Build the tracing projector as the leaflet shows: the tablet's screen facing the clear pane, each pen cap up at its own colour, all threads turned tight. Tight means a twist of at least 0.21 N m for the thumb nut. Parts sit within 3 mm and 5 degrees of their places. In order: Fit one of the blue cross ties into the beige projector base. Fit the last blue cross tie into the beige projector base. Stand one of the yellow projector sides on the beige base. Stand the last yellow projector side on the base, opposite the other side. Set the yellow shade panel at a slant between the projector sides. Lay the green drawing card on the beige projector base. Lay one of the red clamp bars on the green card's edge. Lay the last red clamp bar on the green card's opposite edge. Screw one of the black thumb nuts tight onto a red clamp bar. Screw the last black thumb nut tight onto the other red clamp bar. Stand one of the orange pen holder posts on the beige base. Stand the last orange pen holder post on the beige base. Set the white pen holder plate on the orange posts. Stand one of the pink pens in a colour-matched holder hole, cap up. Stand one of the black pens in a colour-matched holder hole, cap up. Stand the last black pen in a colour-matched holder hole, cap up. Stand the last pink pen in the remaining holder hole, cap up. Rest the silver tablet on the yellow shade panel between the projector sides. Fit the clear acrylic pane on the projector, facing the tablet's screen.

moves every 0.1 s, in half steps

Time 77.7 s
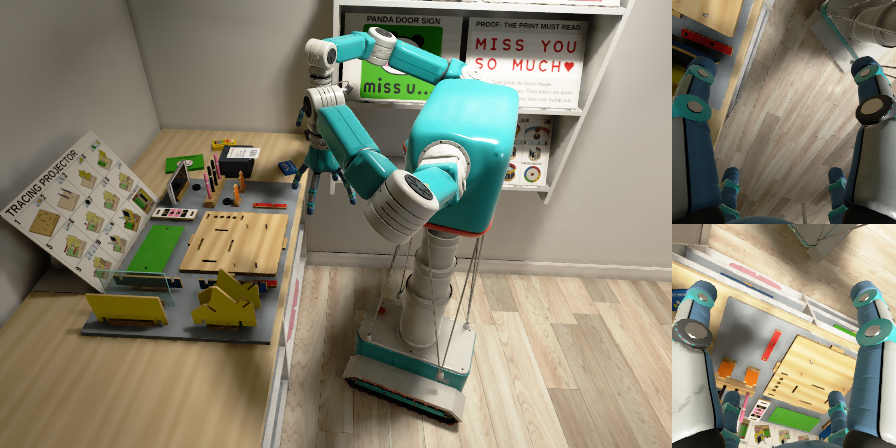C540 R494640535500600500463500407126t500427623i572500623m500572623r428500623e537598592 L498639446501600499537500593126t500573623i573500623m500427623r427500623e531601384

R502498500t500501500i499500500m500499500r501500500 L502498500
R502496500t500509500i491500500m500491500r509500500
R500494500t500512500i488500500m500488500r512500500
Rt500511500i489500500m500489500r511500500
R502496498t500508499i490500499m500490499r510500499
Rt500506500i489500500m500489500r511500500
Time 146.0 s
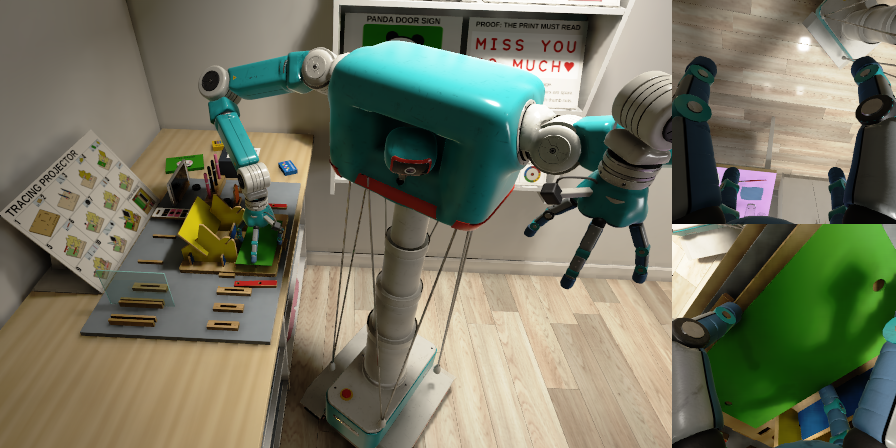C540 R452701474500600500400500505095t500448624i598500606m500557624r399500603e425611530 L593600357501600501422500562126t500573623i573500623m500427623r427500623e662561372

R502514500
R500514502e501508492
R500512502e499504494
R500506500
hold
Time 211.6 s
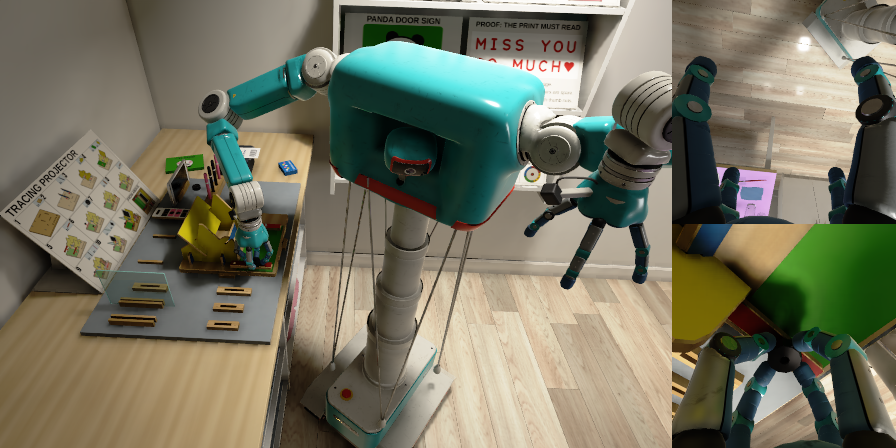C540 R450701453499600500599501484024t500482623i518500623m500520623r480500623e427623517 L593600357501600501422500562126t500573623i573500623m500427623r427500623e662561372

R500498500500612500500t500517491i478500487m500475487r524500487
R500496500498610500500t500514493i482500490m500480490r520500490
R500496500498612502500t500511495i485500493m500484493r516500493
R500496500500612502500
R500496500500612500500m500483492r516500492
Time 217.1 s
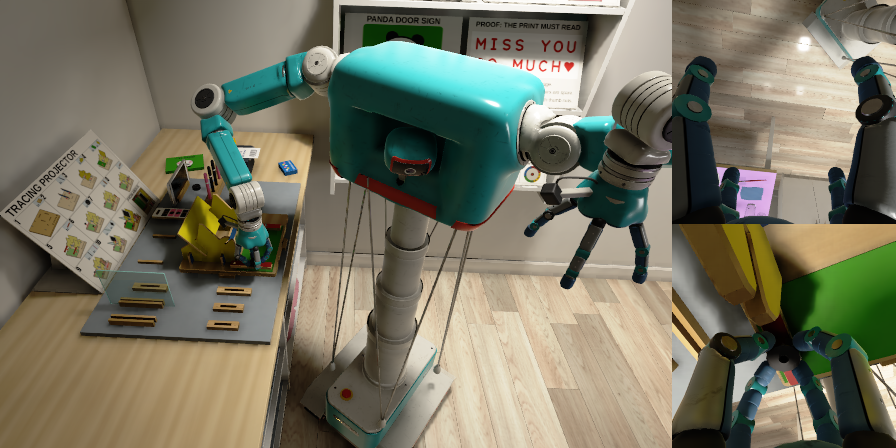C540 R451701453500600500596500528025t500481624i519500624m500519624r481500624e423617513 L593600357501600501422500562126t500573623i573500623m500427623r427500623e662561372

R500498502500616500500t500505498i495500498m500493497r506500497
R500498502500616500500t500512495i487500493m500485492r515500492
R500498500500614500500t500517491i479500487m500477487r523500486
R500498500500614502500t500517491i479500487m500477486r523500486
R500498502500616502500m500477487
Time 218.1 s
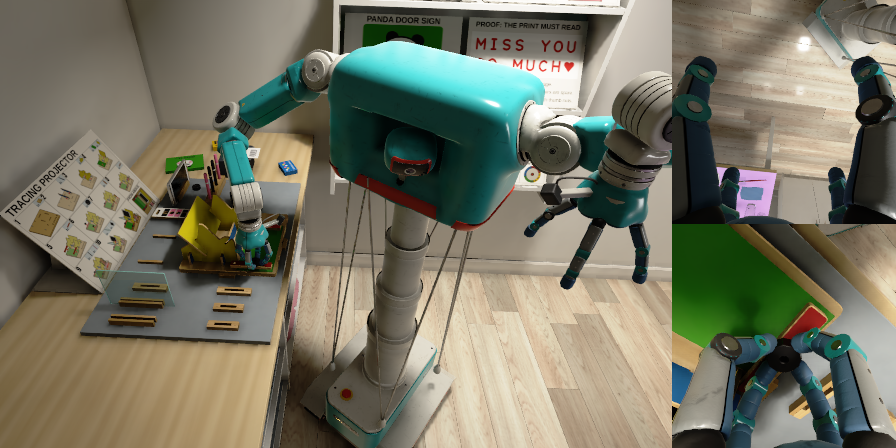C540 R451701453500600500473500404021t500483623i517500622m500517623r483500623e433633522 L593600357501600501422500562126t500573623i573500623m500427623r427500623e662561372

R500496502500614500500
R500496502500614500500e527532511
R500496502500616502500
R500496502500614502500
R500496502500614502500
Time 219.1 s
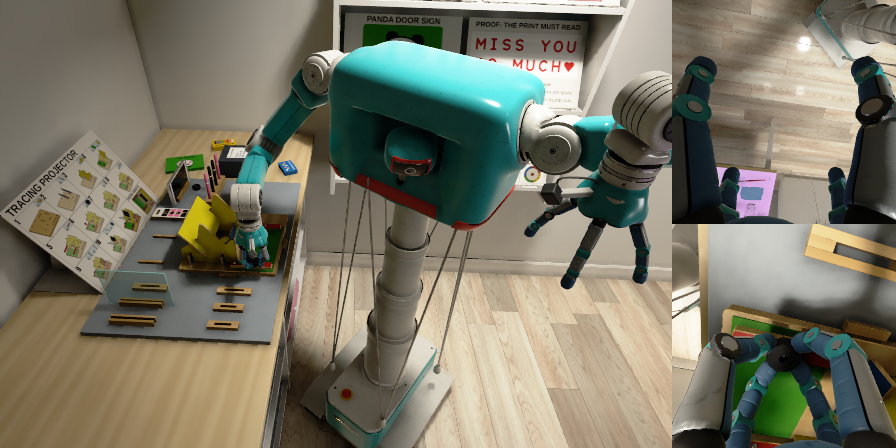C540 R451701453500600500417500555021t500482623i517500622m500517623r483500623e452652526 L593600357501600501422500562126t500573623i573500623m500427623r427500623e662561372

hold
hold
R502492502501494506500t500512494i484500492m500483491r517500491
R502490500503484510500t500504499i494500498m500494498r506500498
R502492500503448510500t500499500i501500500m500501500r499500500
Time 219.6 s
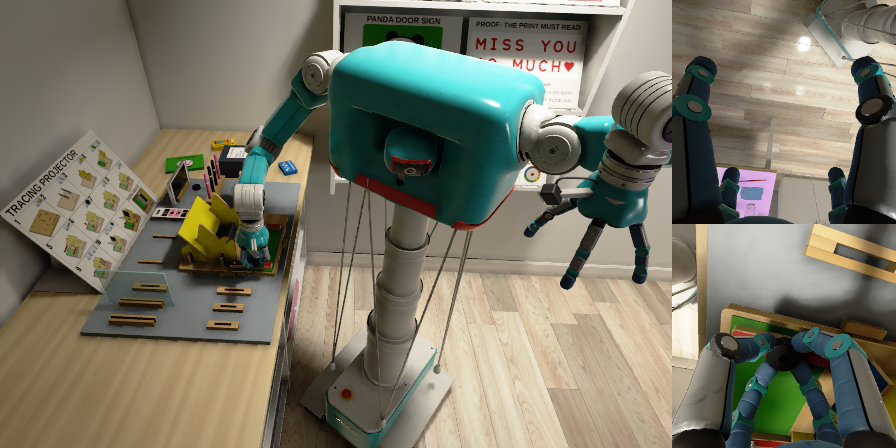C540 R451701453496600501413496548023t500482623i518500623m500518624r482500623e452652525 L593600357501600501422500562126t500573623i573500623m500427623r427500623e662561372

R502494500503410506500t500498500i502500500m500502500r498500500
R500492500506394503500t500497499i503500499m500503499r497500499
R500494500508390501500t500496499i503500499m500504499r496500499
R502498500508390499500r497500500
R502498500508392499500t500498500i502500500m500503500
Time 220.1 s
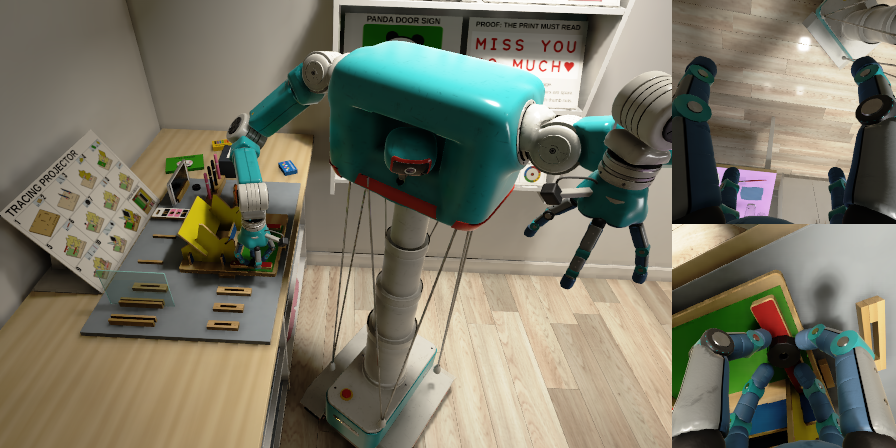C540 R451700453493600501411494455032t500477623i522500622m500522623r478500623e441642524 L593600357501600501422500562126t500573623i573500623m500427623r427500623e662561372

R500498500508392499500r498500501
R500498500508392499500
R500498500508392499500i501500501r499500500
R502498500508392497500
R502498500508392497500
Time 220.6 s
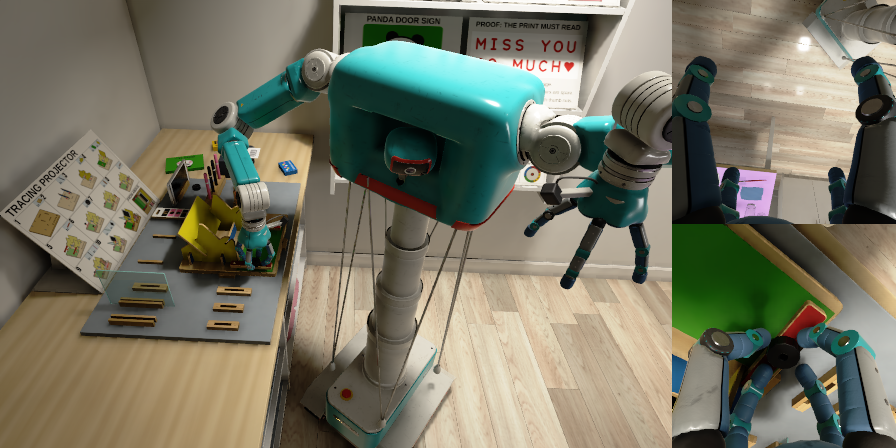C540 R451700453493600501491500400033t500476623i524500623m500523623r476500623e432632520 L593600357501600501422500562126t500573623i573500623m500427623r427500623e662561372

R500498500508392499500
R500496500506392499500
R500496500506392499500
R500498500508392499500
R502498500508392499500
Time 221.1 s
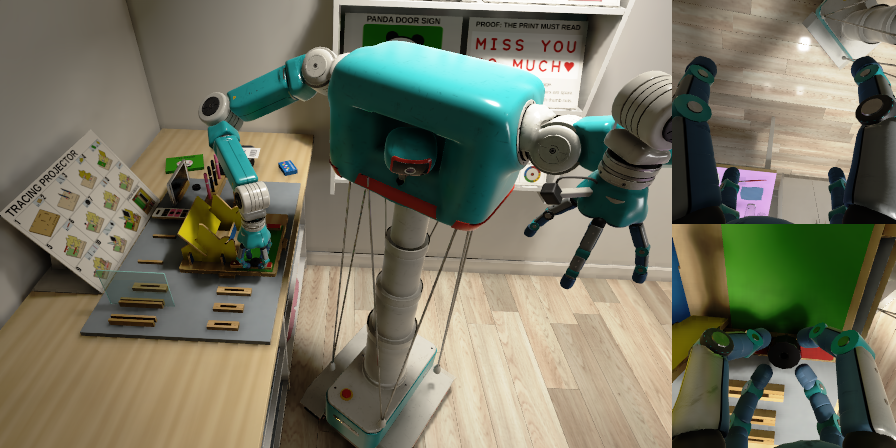C540 R451700453493600501579506439033t500476623i524500623m500523623r476500623e426624515 L593600357501600501422500562126t500573623i573500623m500427623r427500623e662561372

R502498500508392499500
R500496502508392499500
R500496502506392501500
R502498500506392499500
R502498500506392497500
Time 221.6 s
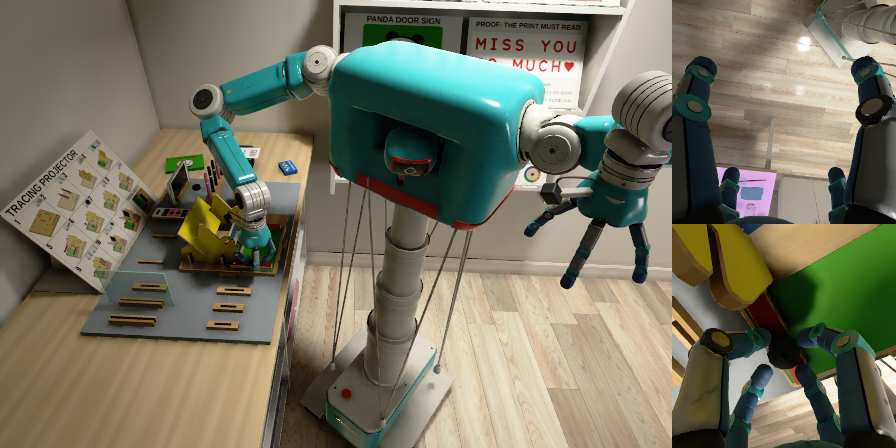C540 R451700453494600500594506534033t500476623i524500623m500523623r476500623e423616510 L593600357501600501422500562126t500573623i573500623m500427623r427500623e662561372

R500498500507392495500
R498498502505392493500
R498498502503398490500
R500496502501436492500
R502496500500476496500
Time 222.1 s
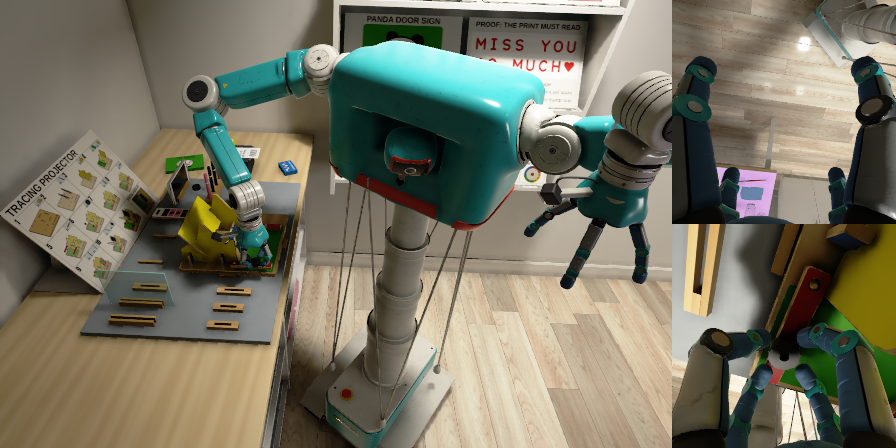C540 R451700453500600500543500590033t500476623i524500623m500523623r476500623e421609507 L593600357501600501422500562126t500573623i573500623m500427623r427500623e662561372

hold
hold
R500500500498510500500t500504500i495500500m500497500r504500500
R500502502498526500500m500496500r505500500
R498500502500560500500t500504500i495500500
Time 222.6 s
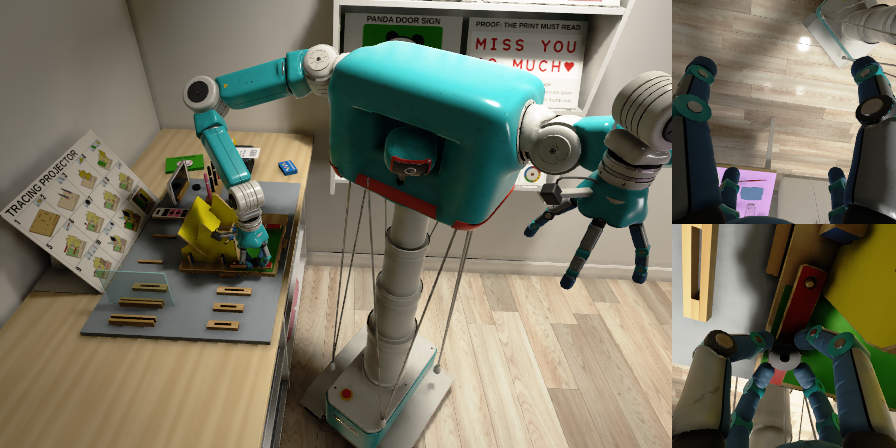C540 R450701453500600500555500584028t500480623i520500623m500521623r479500623e421610507 L593600357501600501422500562126t500573623i573500623m500427623r427500623e662561372

R500498502500592500500t500504500i494500500m500496500r505500500
R500498500500608500500t500504500i494500500m500501500r505500500
R500498500500612500500t500504500i499500499m500501500r501500500e506520515
R500498500500610500500t500505498i490500495m500492497r508500496
R502498500500610500500t500510495i481500490m500483492r517500491
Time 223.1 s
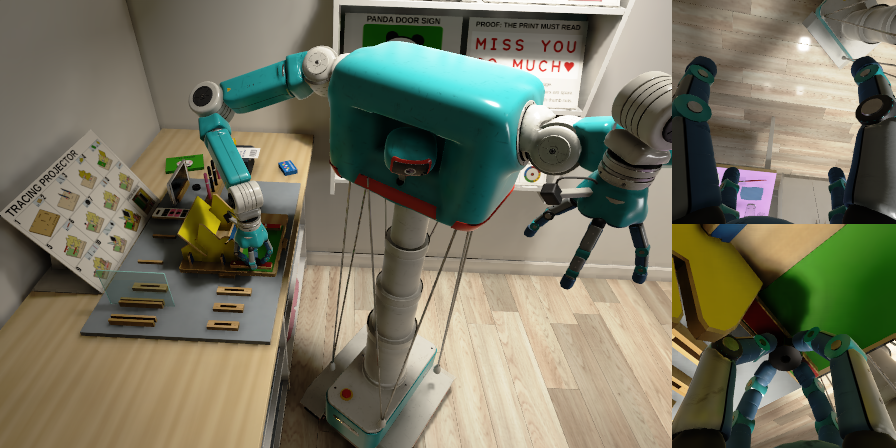C540 R450701453500600500600500500023t500483623i518500624m500520623r482500623e423615512 L593600357501600501422500562126t500573623i573500623m500427623r427500623e662561372

R502498500500612500500t500514491i475500485m500476487r524500486
R502498500500610502500t500514492m500478489
R502496500500610502500i476500486m500479489r522500487
R500496500498610500500r521500488
R500496498498612500500
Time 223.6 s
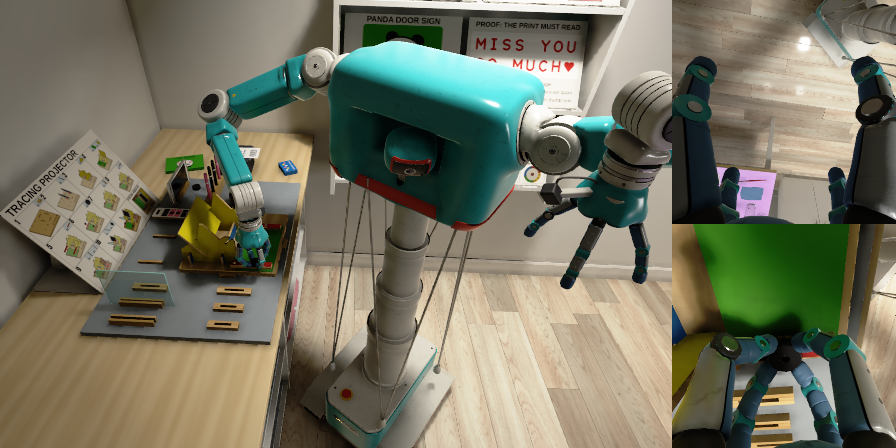C540 R450701453500600500552500414021t500483622i518500623m500518622r483500623e426622517 L593600357501600501422500562126t500573623i573500623m500427623r427500623e662561373

R500496498500612500500
R500496500500612500500
R500496500498612500500e516524514
R500496500498612500500
R500496500500610500500
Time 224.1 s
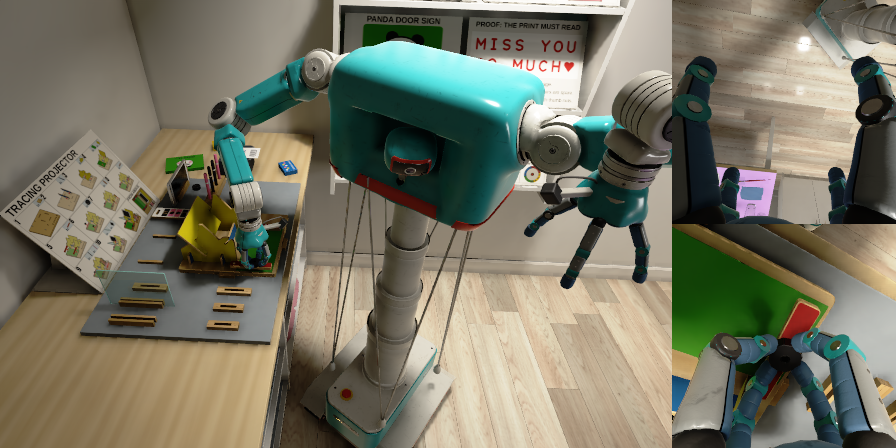C540 R451701453500600499453499412021t500483622i518500623m500518622r483500623e431630521 L593600357501600501422500562126t500573623i573500623m500427623r427500623e662561372

R500496502500610500500
R500496502500610500500
R498496502500610500500
R498496502500612500500
R498496502500612502500e529532510
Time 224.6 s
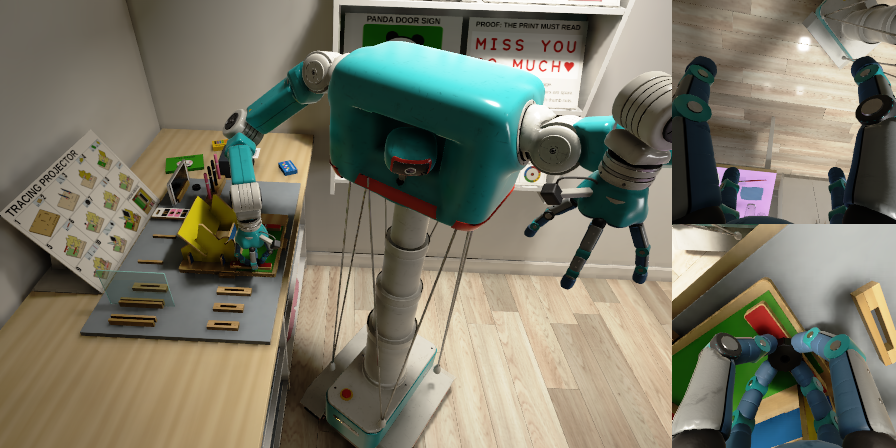C540 R451701452500600499400500495021t500483622i518500623m500518622r483500623e438639524 L593600357501600501422500562126t500573623i573500623m500427623r427500623e662561372

R498496502500604502500
R498496504500566500500
hold
hold
hold
hold
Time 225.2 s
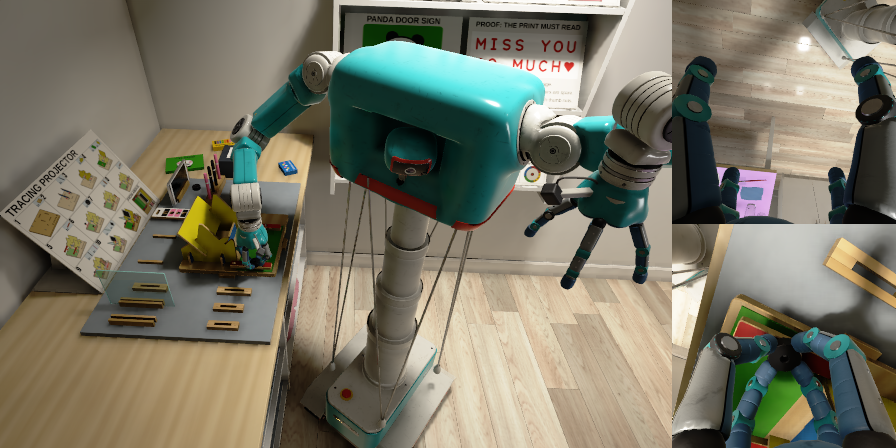C540 R451701453500600499406501534021t500483622i517500623m500518622r483500623e443644525 L593600357501600501422500562126t500573623i573500623m500427623r427500623e662561372

R498496502500540502500i476499487m501480490r521499488
R498496502500582502500i476499486m501480490r521499488
R498494502500598500500i476499486m501480490r521499488
R498496502500594500500i476499486m501480489r521499488e536530500
R498496504502560500500i476499486m501480489r521498488
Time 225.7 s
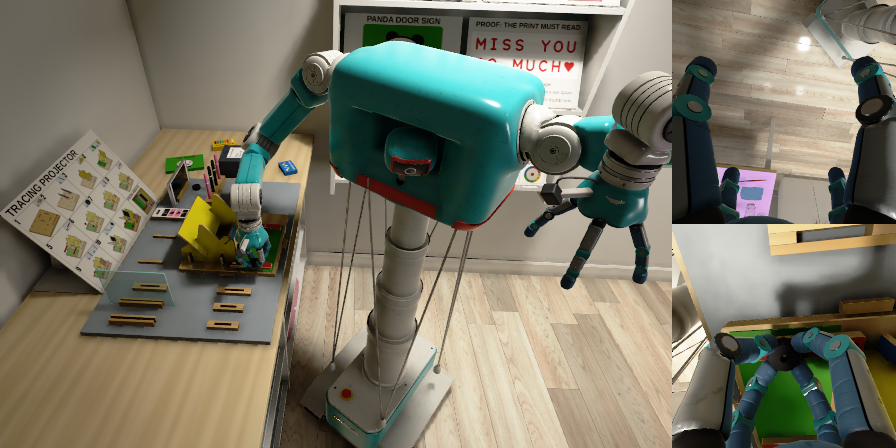C540 R451701452500600499445501583021t500483622i517500623m500518622r483500623e450651526 L593600357501600501422500562126t500573623i573500623m500427623r427500623e662561372

R498496504502522500500i476498486m501480489r521498488
R498496504500504502500i476498486m501480489r521498488
Ri476498486m501480490r521498488
Ri476498486m501481490r521498488
Rt500511495i482498491m501485493r517498492
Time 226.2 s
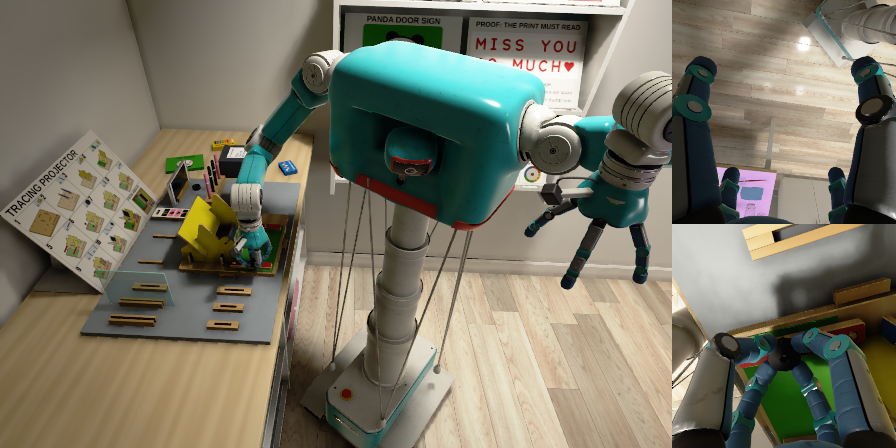C540 R451701452500600499454501589021t500483622i517500623m500518622r483500623e452652526 L593600357501600501422500562126t500573623i573500623m500427623r427500623e662561372

R498494502502494504500t500504499i493499498m500495498r506499498
R500492502503484510500t500499500i501500500m500501500r499500500
R500492502503452510500t500498500i502500500m500502500r498500500
R500494502505416507500t500497499i503500499m500503499r497500499
R500496500506398503500t500497499i504500499m500504500r497500499
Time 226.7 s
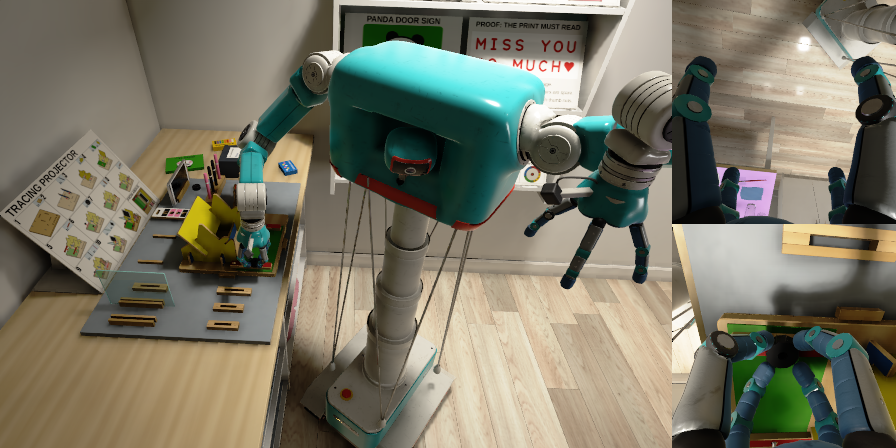C540 R450700453493600500421494560028t500479623i520500623m500520622r479500623e447648525 L593600357501600501422500562126t500573623i573500623m500427623r427500623e662561372

R500498500506396501500m500503500
R502498500508398499500i502500500e455458489
R502498500508398499500i502500500
R500498500508396499500t500499500m500501500r499500500
R502498500506396499500
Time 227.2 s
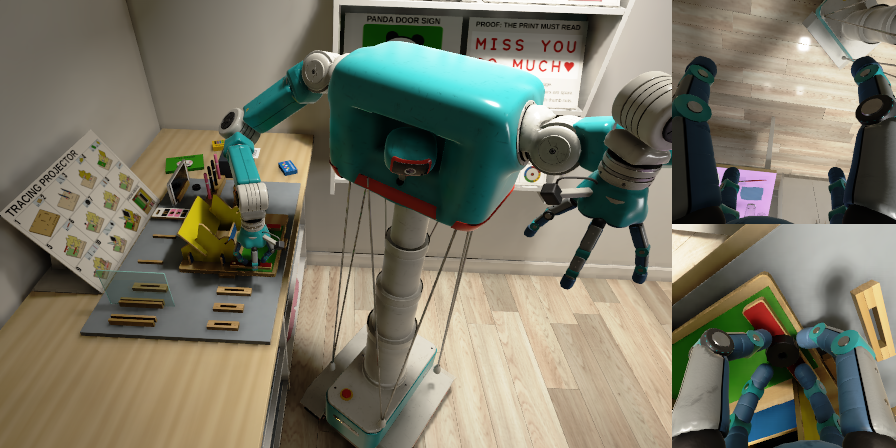C540 R450700453493600500405493470032t500477622i523500623m500523623r477500623e436638522 L593600357501600501422500562126t500573623i573500623m500427623r427500623e662561372

R502498500506396497500t500499501r499500501
R500498502507396495500m500501501
R498498502505396491500
R498498500503404488500
R500496500501440492500
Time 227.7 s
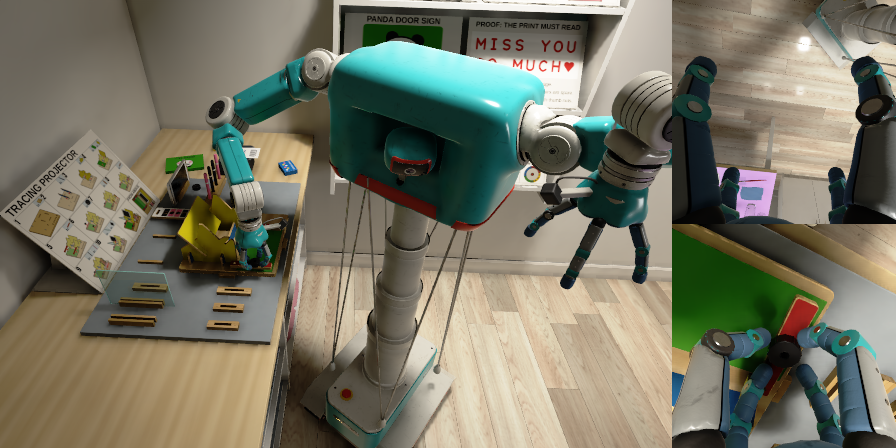C540 R450700453499600500465500406034t500476623i524500623m500524623r476500623e429628519 L593600357501600501422500562126t500573623i573500623m500427623r427500623e662561372

hold
hold
R500498500500500500500
hold
hold
R502502502500510500500t500505500i496500501m500495500r505500500
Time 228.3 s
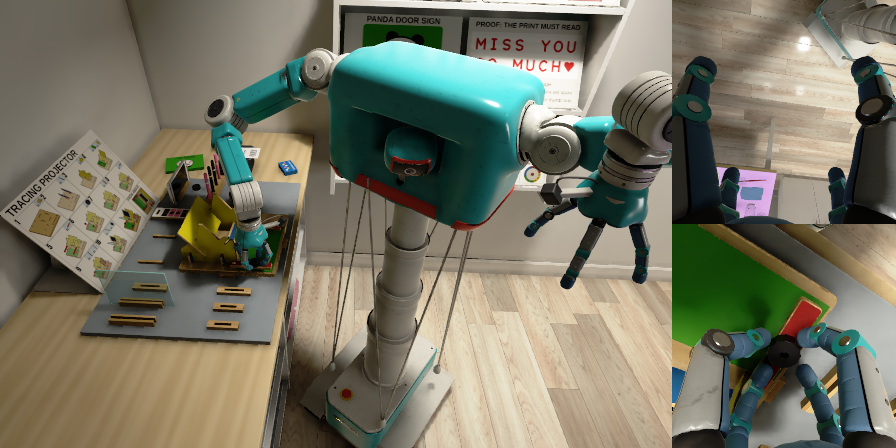C540 R450700453500600500468500405034t500476623i524500623m500524624r476500623e429627519 L593600357501600501422500562126t500573623i573500623m500427623r427500623e662561372

R502506502500524500500t500506500i496500501m500494500r506500500
R500504500500544500500t500506500i495500500m500494500
R500500500500562502500t500506500i494500500m500494500r506500500
R500500500500570502500t500501500i494500500m500494500r506500500e511516507
R500500500498568500500t500505498i494500498m500493497r506500497
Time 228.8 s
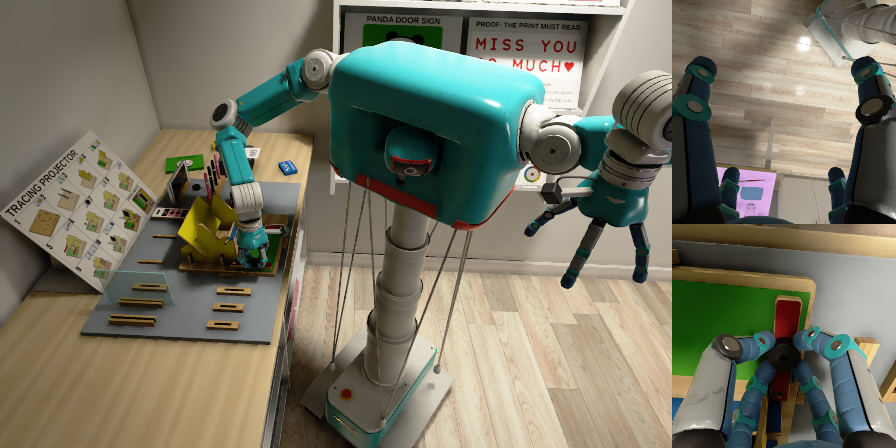C540 R450701453499600500428499431024t500480625i519500625m500518625r482500625e431631521 L593600358501600501422500562126t500573623i573500623m500427623r427500623e662561372

R500500500498544500500t500511494i486500493m500484492r515500492
R502500500500518500500t500518490i478500487m500479487r522500486
Rt500518490i478500487m500478487r523500486
R500498500i478500487
R500498500500504500500
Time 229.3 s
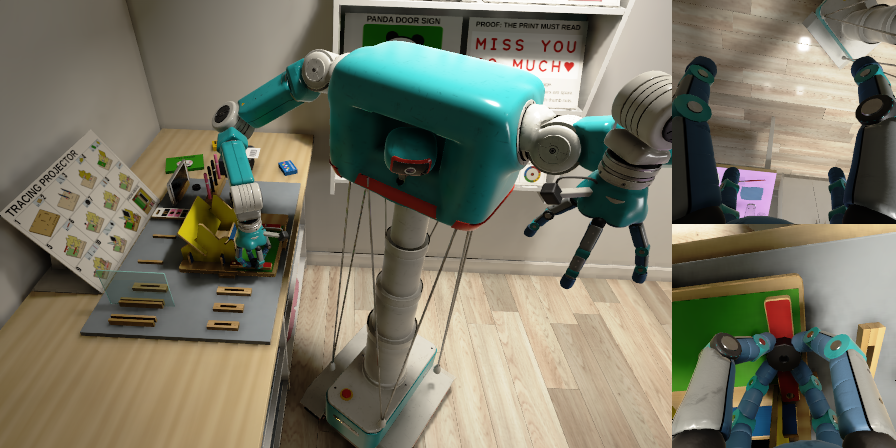C540 R450701453500600500419500442021t500482623i518500623m500517623r483500623e432632521 L593600357501600501422500562126t500573623i573500623m500427623r427500623e662561372

R500498500500528500500
R502498500498554502500
R502498500498566502500
R500498500500564500500
R500498500500542500500
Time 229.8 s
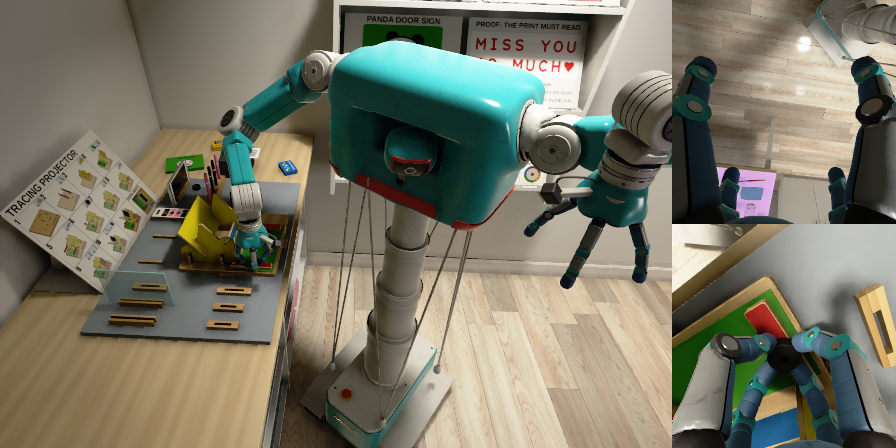C540 R450701453500600500401500484021t500482623i518500623m500517623r483500623e436637523 L593600358501600501422500562126t500573623i573500623m500427623r427500623e662561372

hold
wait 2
R500496500t500512495i484499492m500484492r516499493
Rt500503499i495500498m500495498r505500498
Rt500499500i501500500m500501500r499500500
R500496500t500498500i502500500m500502500r498500500
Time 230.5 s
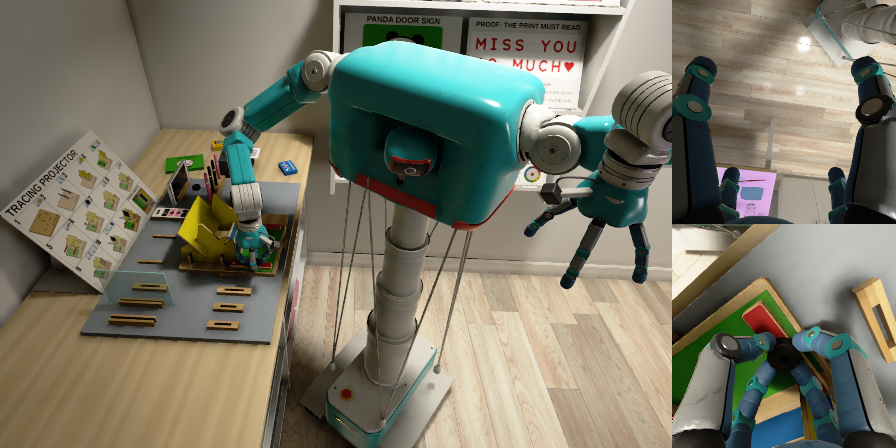C540 R450701453500600500401500486023t500481624i519500623m500518623r482500623e436637523 L593600357501600501422500562126t500573623i573500623m500427623r427500623e662561372

Rt500497500i503500500m500503500r497500500
Rt500496499i504500499m500505499r496500499
Rt500496500i504500500m500505500r495500500
Rt500497500r496500500
R500482502500496500500t500505500i495500500m500495500r504500500
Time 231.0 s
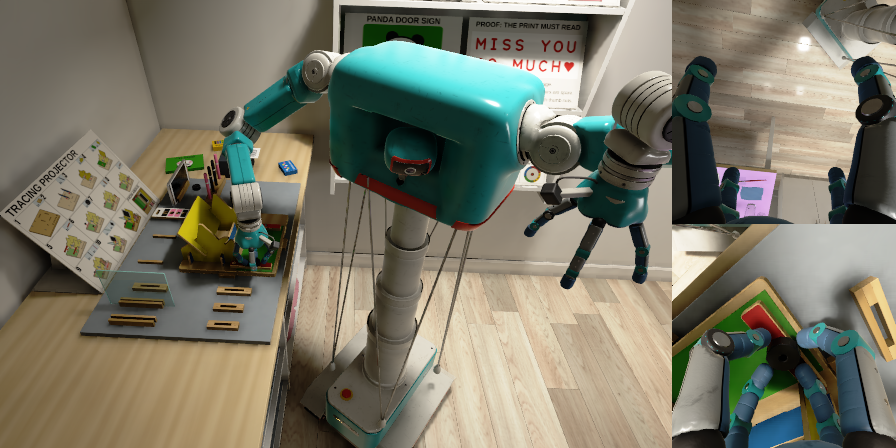C540 R450701453499600500401499487034t500476623i524500623m500524623r477500623e436637523 L593600357501600501422500562126t500573623i573500623m500427623r427500623e662561372

R500452502500490500500t500511500i489500500m500490500r508500500
R493420507500478500500t500503499i496500499m500496499r504500499
R486398518500462500500t500507496i489500495m500489495r511500495
R472392533500448498500t500503500i496500500m500496500r505500500
R460400552500442498500t500507498i492500497m500492497r507500497
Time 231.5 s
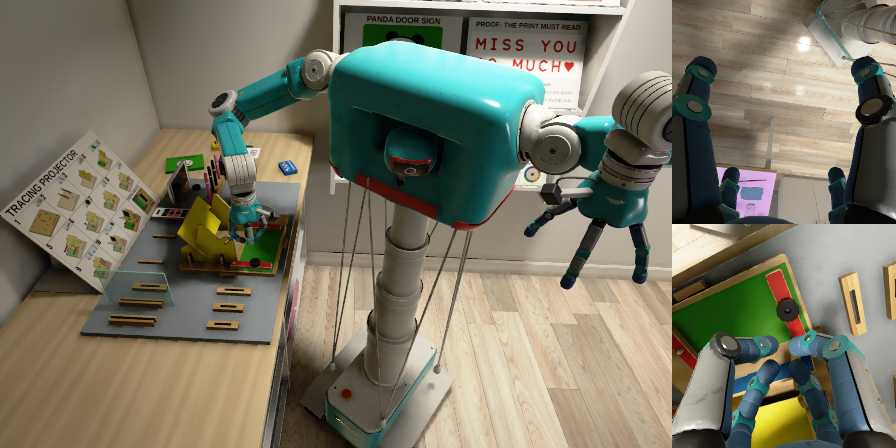C540 R447680457500600499408499461014t500486621i513500621m500513621r487500621e429624527 L593600357501600501422500562126t500573623i573500623m500427623r427500623e662561372

R447414568498438498500t500509496i487500494m500488494r511500494
R438434581498434498500t500499501i501500501m500501501r499500501
R431450588498430498500t500502500i496500499m500496499r504500499
R428464594498430498500t500496503i506500504m500505504r494500504
R428476598498428500500t500500501i500500501m500500501r499500501
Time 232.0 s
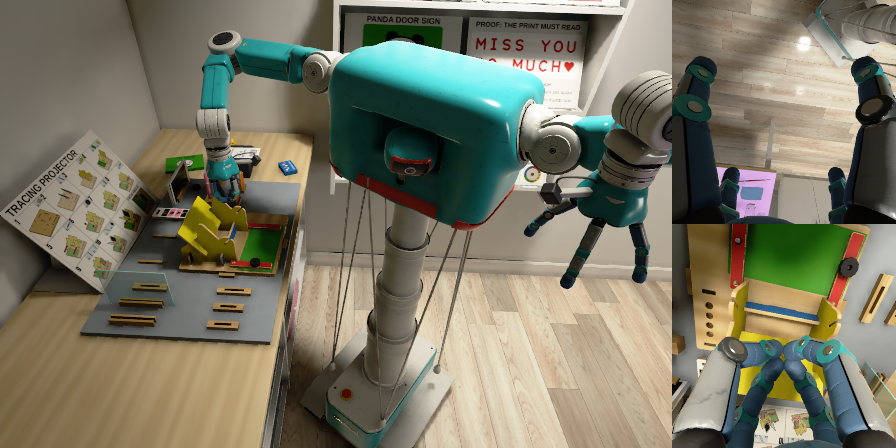C540 R430664478502600498447499415006t500489621i509500621m500509621r491500620e430588549 L593600358501600501422500562126t500573623i573500623m500427623r427500623e662561372

R428488598498428500500t500497502i505500503m500504503r496500503
R430496594498430500500i503500501m500503501
R432502593498432500500
R434508595496434500500
R434514597496434500500
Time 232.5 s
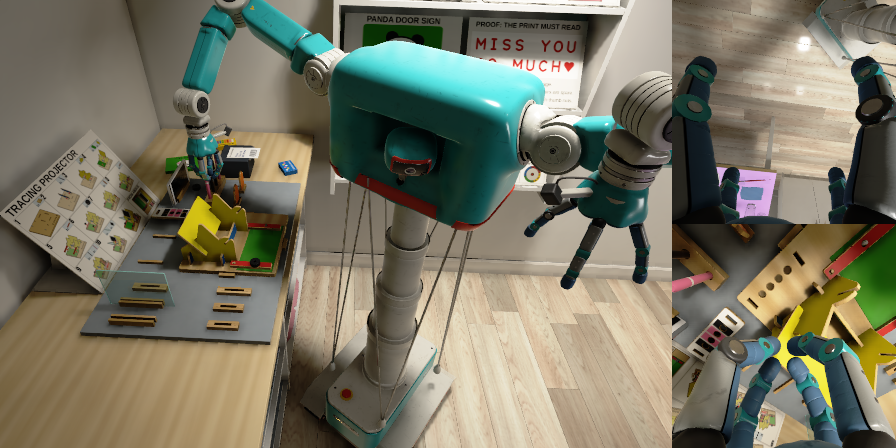C540 R412664503504600496507496400013t500487623i513500623m500513623r487500623e438560549 L593600357501600501422500562126t500573623i573500623m500427623r427500623e662561372

R436520599496434500500
R438526599496436500500
R437532601496438500500
R442540600496444500500
R444546600496452502500
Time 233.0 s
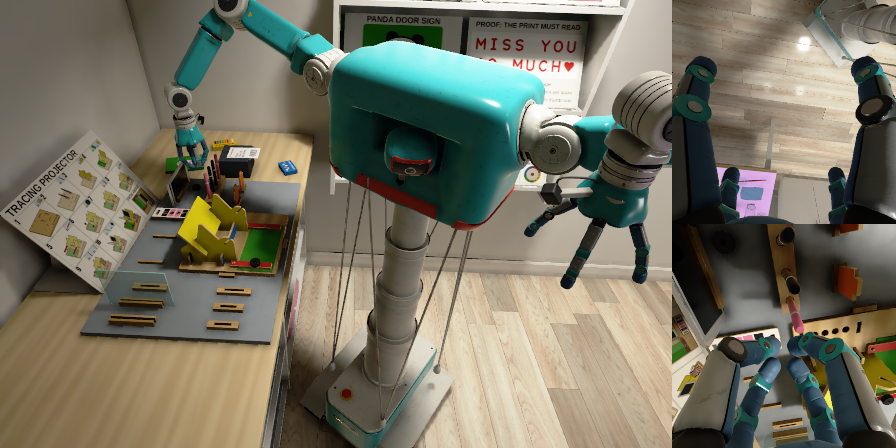C540 R394672530506600495559492420013t500487623i513500623m500513623r487500623e437566552 L593600357501600501422500562126t500573623i573500623m500427623r427500623e662561372

R450552597498472502500
R457556591
R470552569502496500500
R483542542
R492522519
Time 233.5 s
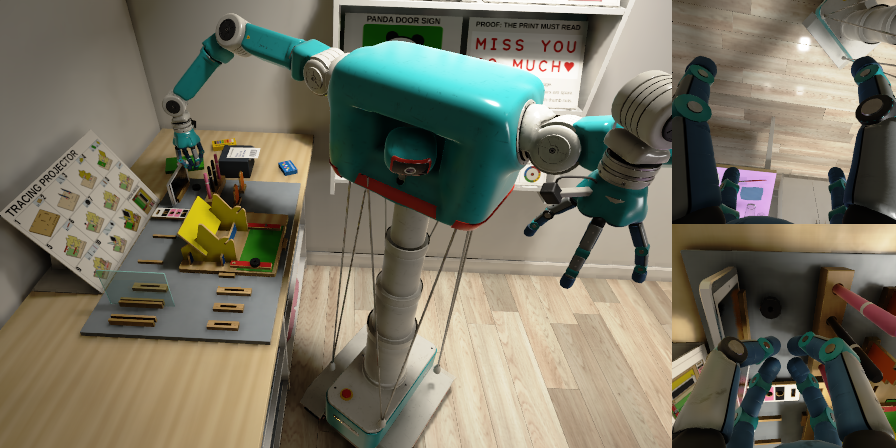C540 R384686550506600495569492428013t500487623i513500623m500513623r487500623e435584556 L593600358501600501422500562126t500573623i573500623m500427623r427500623e662561372

hold
R500498500
hold
hold
hold
R497510494
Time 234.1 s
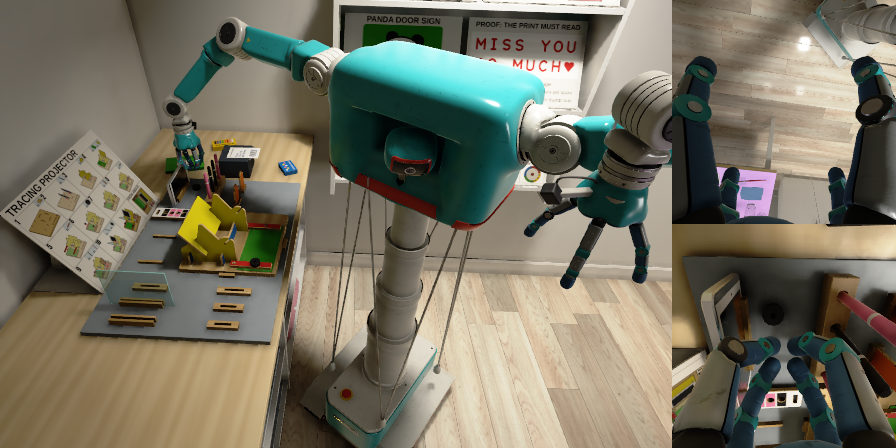C540 R384687551506600495569492428013t500487623i513500623m500513623r487500623e435586556 L593600357501600501422500562126t500573623i573500623m500427623r427500623e662561372

R495526489498502500500
R499546492
R500558496
R504560497
R504552497e497544488
